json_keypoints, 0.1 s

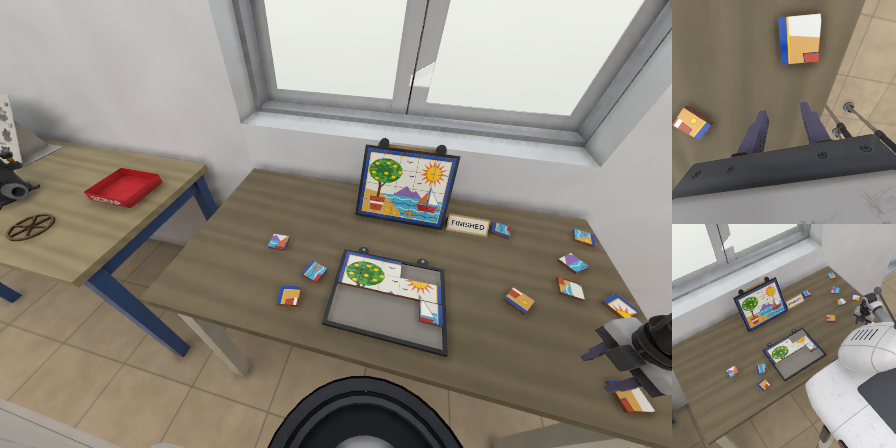R 528 -448 70, 0 0 -100, -92 -39 0, 45. Base. Camera 248 21 634, 68 18 -71, 26 -97 0
{"arm": {"points": [528.0, -447.4, 189.5, 558.4, -435.2, 69.6, 498.6, -460.4, 69.5]}, "base": [0.0, 0.0, 0.000]}

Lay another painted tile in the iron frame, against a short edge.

{"arm": {"points": [525.5, -475.1, 188.2, 566.4, -460.9, 68.3, 485.6, -490.2, 68.1]}, "base": [-0.2, -0.2, 0.000]}
